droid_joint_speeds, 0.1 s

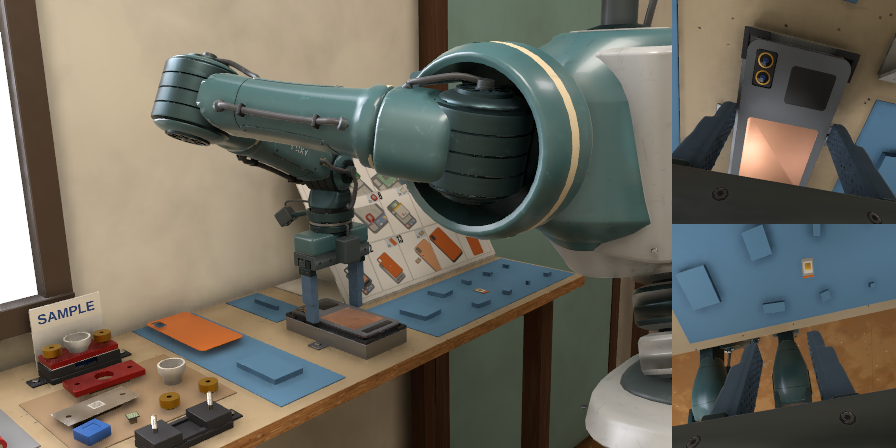R joints 101 54 -97 135 -84 87 -99, 315 -176 141, 0 0 -100, -1 -100 0, 40. L joints 100 24 -117 104 -86 66 -103, 418 72 40, 0 0 -100, -1 -100 0, 79. Torso joints 355. Base. Camera -340 779 415, 71 -67 -23, -69 -72 -4

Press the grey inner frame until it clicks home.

[0.00, 0.00, 0.00, 0.00, 0.00, 0.00, 0.00, 0.64, 0.05, 0.02, 0.02, 0.13, 0.00, 0.02, 0.10, 0.28, 0.000, 0.000, 0.000, 0.00]
